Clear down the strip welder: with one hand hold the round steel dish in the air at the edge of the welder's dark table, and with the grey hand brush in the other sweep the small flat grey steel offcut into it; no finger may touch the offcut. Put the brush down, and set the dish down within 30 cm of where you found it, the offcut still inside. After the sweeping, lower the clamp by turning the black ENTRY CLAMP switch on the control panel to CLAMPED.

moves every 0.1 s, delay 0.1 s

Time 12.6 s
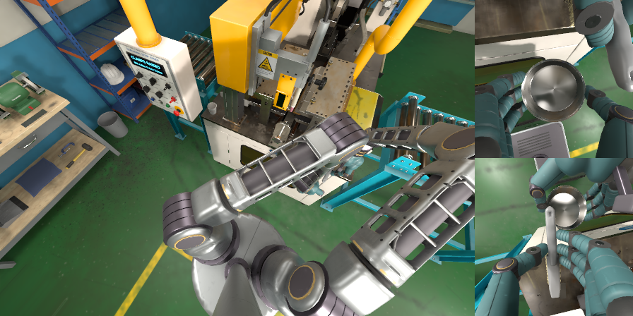C563 R641757359489599497425493566016t500473731i537516734m500518734r463526735e626586293 L611787349539587530575489434137t500585731i537423734m500419734r463433734e562601316

hold
R498497499
hold
L498497500
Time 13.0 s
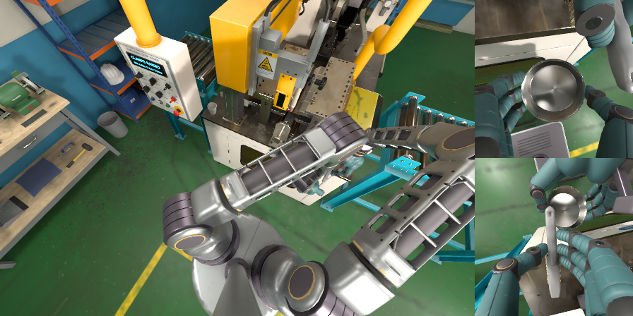C563 R641757359489599497425493566016t500473731i537516734m500518734r463526735e626585293 L612787349539587530575489434137t500585731i537423734m500419734r463433734e562601316

R498497500
hold
R499497500 L499497499
R503498502501499499500
R508500507502499499500
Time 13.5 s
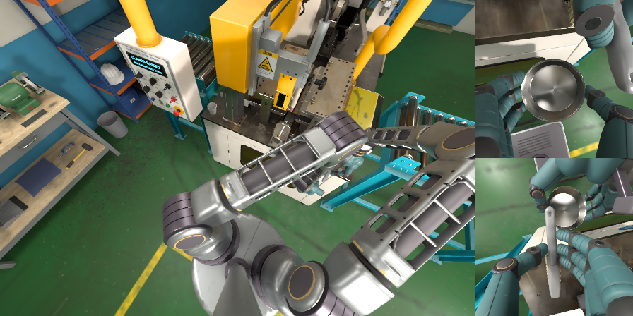C563 R640757359489599497425493566016t500473731i537516734m500518734r463526735e626585293 L611787349539587530575489434137t500585731i537423734m500419734r463433734e562601316

R515502514502499499500
R521503519503499498500
R523502523i500491497r500488495
R521500524
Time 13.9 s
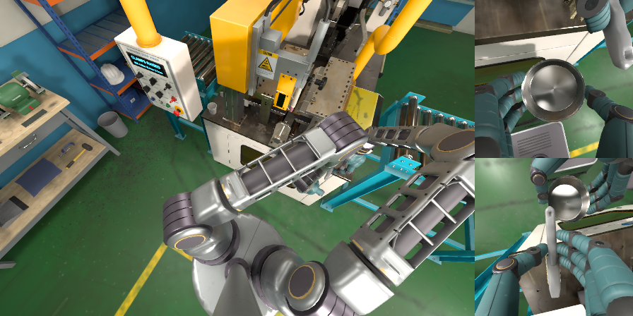C563 R647759365490599499424493565016t500473731i537516734m500518734r463526735e628590294 L612787349539587530575489434137t500585731i537423734m500419734r463433734e562601316

R519499526
R518499525
R515502522
R511505518501500499500
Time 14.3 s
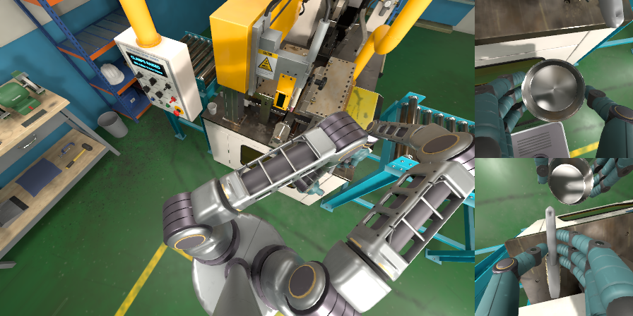C563 R656760375489599499424493564016t500473731i537516734m500517734r463526734e629601298 L611787349539587530575489434137t500585731i537423734m500419734r463433734e562601316

R503507511
R496506507
R491502505501498498500
R490498504501495499500
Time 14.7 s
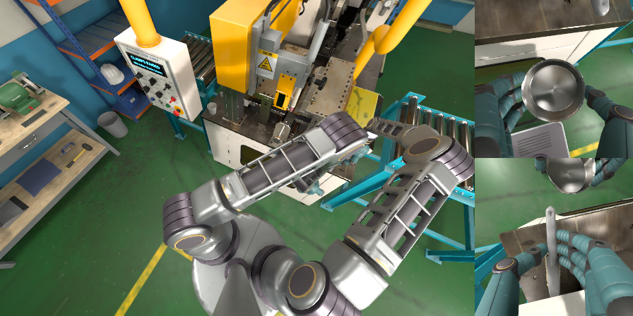C563 R658763380489599498424493564016t500473731i537517735m500517734r463525734e629608301 L611787349539587530575489434137t500585731i537423734m500419734r463433734e562601316

R492499502501489499500
R498499498501483499500
R501498496500480500500
R504498494500479500500
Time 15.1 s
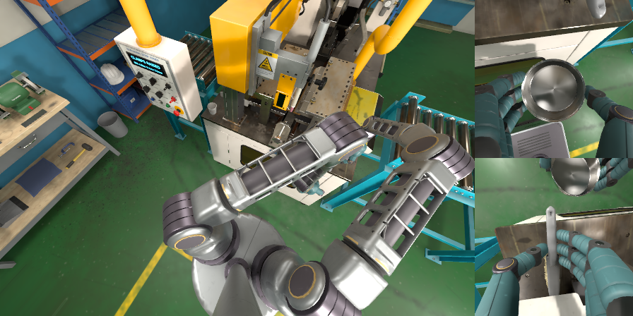C563 R656763382491600498415493552016t500473731i537517735m500517734r463525734e628608302 L612787349539587530575489434137t500585731i537423734m500419734r463433734e562601316

R505499495500479500500
R505498495500479500500
R505498497500479500500
R505498497500479500500 L499497500
